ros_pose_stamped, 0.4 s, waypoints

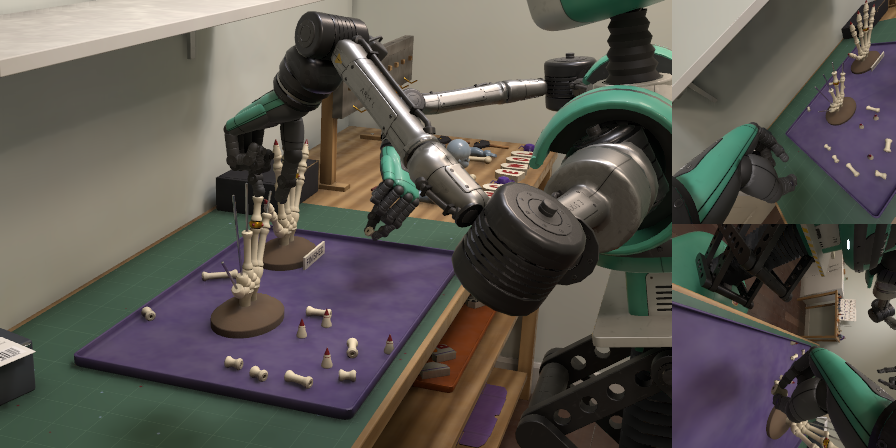R 460 -143 116, 47 33 -82, -72 67 -14, 1, tips 15 36 124, 16 58 125, 7 45 63, -10 43 56, -22 42 51. L 460 300 304, 0 -1 -100, -94 33 0, 10, tips 15 -29 125, 15 -65 126, 6 -43 74, -10 -41 66, -22 -39 60. Base. Camera -6 1385 644, 31 -90 -31, -94 -34 3
right_pose: {position: {x: 0.4600, y: -0.1433, z: 0.1162}, orientation: {x: -0.399, y: 0.865, z: 0.056, w: 0.298}}
right_gripper: {position: 0.0010}
right_thumb: {thumb_x: 0.0152, thumb_y: 0.0357, thumb_z: 0.1241}
right_index: {index_x: 0.0158, index_y: 0.0583, index_z: 0.1251}
right_middle: {middle_x: 0.0066, middle_y: 0.0451, middle_z: 0.0628}
right_ring: {ring_x: -0.0101, ring_y: 0.0431, ring_z: 0.0558}
right_little: {little_x: -0.0221, little_y: 0.0416, little_z: 0.0507}
left_pose: {position: {x: 0.4600, y: 0.2998, z: 0.3038}, orientation: {x: 0.578, y: -0.816, z: 0.002, w: 0.002}}
left_gripper: {position: 0.0101}
left_thumb: {thumb_x: 0.0151, thumb_y: -0.0290, thumb_z: 0.1246}
left_index: {index_x: 0.0153, index_y: -0.0647, index_z: 0.1259}
left_middle: {middle_x: 0.0064, middle_y: -0.0434, middle_z: 0.0743}
left_ring: {ring_x: -0.0103, ring_y: -0.0405, ring_z: 0.0658}
left_little: {little_x: -0.0215, little_y: -0.0388, little_z: 0.0597}
base: {forward: 0.0000, left: 0.0000, turn_left: 0.000}

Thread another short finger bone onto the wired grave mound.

right_pose: {position: {x: 0.4845, y: -0.1236, z: 0.1420}, orientation: {x: -0.281, y: 0.864, z: 0.084, w: 0.409}}
right_gripper: {position: 0.0000}
right_thumb: {thumb_x: 0.0160, thumb_y: 0.0432, thumb_z: 0.1217}
right_index: {index_x: 0.0167, index_y: 0.0509, index_z: 0.1224}
right_middle: {middle_x: 0.0065, middle_y: 0.0447, middle_z: 0.0638}
right_ring: {ring_x: -0.0104, ring_y: 0.0425, ring_z: 0.0560}
right_little: {little_x: -0.0217, little_y: 0.0416, little_z: 0.0506}
left_pose: {position: {x: 0.4600, y: 0.2997, z: 0.3040}, orientation: {x: 0.578, y: -0.816, z: 0.002, w: 0.002}}
left_gripper: {position: 0.0099}
left_thumb: {thumb_x: 0.0155, thumb_y: -0.0291, thumb_z: 0.1245}
left_index: {index_x: 0.0151, index_y: -0.0645, index_z: 0.1259}
left_middle: {middle_x: 0.0061, middle_y: -0.0431, middle_z: 0.0736}
left_ring: {ring_x: -0.0104, ring_y: -0.0399, ring_z: 0.0656}
left_little: {little_x: -0.0207, little_y: -0.0388, little_z: 0.0598}
base: {forward: 0.0007, left: -0.0005, turn_left: -0.001}
